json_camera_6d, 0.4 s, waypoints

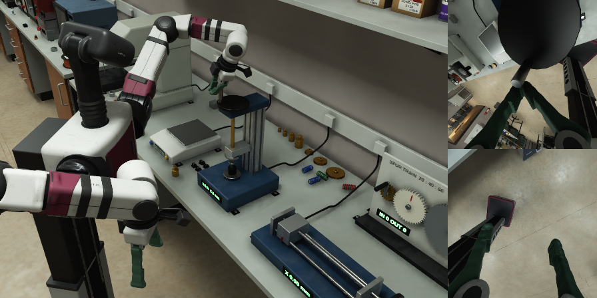R -162 237 909, 0 84 54, -18 53 -83, 100. L -36 -208 1513, -37 58 73, 30 82 -49, 0. Camera 1099, 0 -84 -54
{"right": {"position": [-0.162, 0.237, 0.909], "rotation": [0.984, 0.098, -0.149, -0.179, 0.532, -0.828], "gripper": 0.100}, "left": {"position": [-0.036, -0.208, 1.513], "rotation": [0.878, -0.038, 0.477, 0.302, 0.816, -0.492], "gripper": 0.000}}

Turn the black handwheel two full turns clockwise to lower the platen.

{"right": {"position": [-0.162, 0.238, 0.907], "rotation": [0.983, 0.100, -0.152, -0.182, 0.532, -0.827], "gripper": 0.100}, "left": {"position": [0.003, -0.252, 1.584], "rotation": [0.941, -0.175, 0.291, 0.263, 0.918, -0.296], "gripper": 0.000}}
